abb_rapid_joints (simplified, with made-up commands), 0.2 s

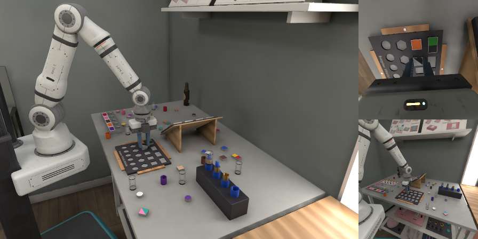R joints 42 19 129 0 32 -114, 351 -264 30, 0 0 -100, 95 -31 0, 23. Torso joints 438. Base. Camera -196 -1058 567, 63 66 -40, 72 -69 1
MoveAbsJ [42.2,18.5,129.1,-0.1,32.4,-113.8], v10, fine, tool0;
g_MoveTo 23.3;
Set_torso [438.0];
Set_base [0.0,0.0,0.0];

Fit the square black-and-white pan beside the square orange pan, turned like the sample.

MoveAbsJ [42.2,19.2,129.3,-0.1,31.7,-113.8], v30, fine, tool0;
g_MoveTo 20.2;
